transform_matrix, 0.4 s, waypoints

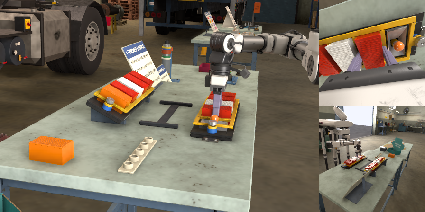R 557 -84 58, 0 0 -100, 2 100 0, 57. Base. Camera 474 1327 427, 19 -95 -25, -98 -20 4
matrix: -1.000 0.019 0.001 0.557 0.019 1.000 0.003 -0.084 -0.001 0.003 -1.000 0.058; gripper: 0.057
base: 0.000 0.000 0.000

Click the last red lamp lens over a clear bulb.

matrix: -1.000 0.019 -0.002 0.557 0.019 1.000 0.007 -0.084 0.002 0.006 -1.000 0.060; gripper: 0.069
